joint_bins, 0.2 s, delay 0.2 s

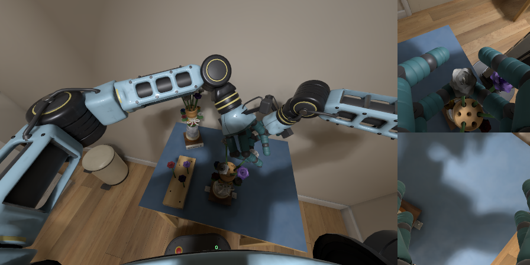R joints 119 74 -124 125 -98 66 -53, 452 -270 221, 30 8 -95, 26 -97 0, 112, tips 18 -65 131, 19 65 131, -19 64 131, -19 -65 131. L joints 89 4 -83 83 133 -76 32, 302 -161 330, -61 -44 -66, -68 72 14, 27, tips 19 21 131, 19 -22 131, -19 -9 128, -19 8 128. Torso joints 756. Base. Camera 130 -8 650, 63 -5 -78, -7 -100 0

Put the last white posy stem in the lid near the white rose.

128 128 128 128 128 128 128 255 128 128 128 128 128 128 128 128 128 128 128 128 126 129 127 129 127 128 127 62 128 128 128 128 128 128 128 128 128 128 128 128 128 128 128 128
